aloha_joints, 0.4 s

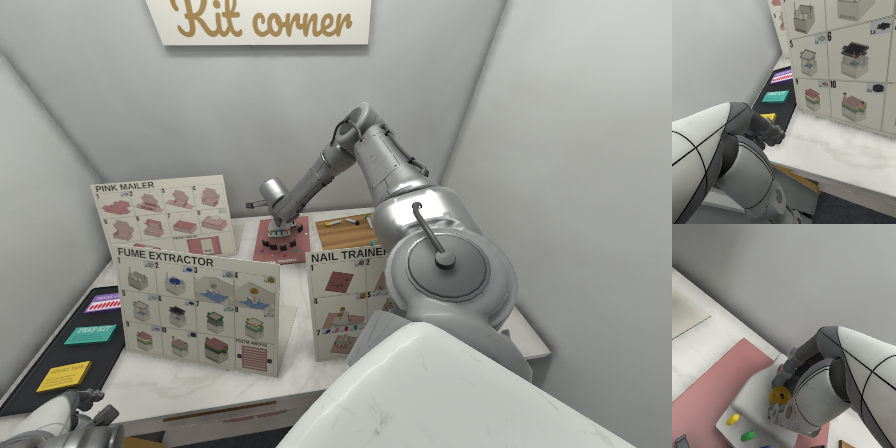R joints 80 66 -120 90 44 -44 116, 714 -478 66, 1 1 -100, 77 -64 0, 18, tips 16 34 134, 26 67 135, 7 69 135, -11 45 61. L joints 13 9 -34 138 -9 -114 34, 469 134 133, 0 0 -100, -100 0 0, 104, tips 9 10 133, 25 -112 135, 6 -113 135, -11 -113 131. Torso joints 796. Base. Head -53 41. Camera 106 -69 662, 45 -60 -66, -79 -61 0
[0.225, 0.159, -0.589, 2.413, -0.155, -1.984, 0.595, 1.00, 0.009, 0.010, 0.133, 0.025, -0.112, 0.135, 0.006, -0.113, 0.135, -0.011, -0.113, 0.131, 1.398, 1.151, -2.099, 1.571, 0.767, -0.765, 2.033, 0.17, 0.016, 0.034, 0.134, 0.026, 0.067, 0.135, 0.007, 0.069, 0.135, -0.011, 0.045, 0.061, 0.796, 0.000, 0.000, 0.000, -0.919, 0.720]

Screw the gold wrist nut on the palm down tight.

[0.229, 0.157, -0.590, 2.417, -0.156, -1.992, 0.595, 1.00, 0.009, 0.010, 0.133, 0.025, -0.112, 0.135, 0.006, -0.113, 0.135, -0.011, -0.113, 0.131, 1.410, 0.931, -1.993, 1.339, 1.279, -1.283, 2.416, 0.03, 0.017, 0.047, 0.130, 0.024, 0.061, 0.133, 0.007, 0.066, 0.133, -0.011, 0.047, 0.060, 0.793, 0.000, 0.000, 0.000, -0.917, 0.721]
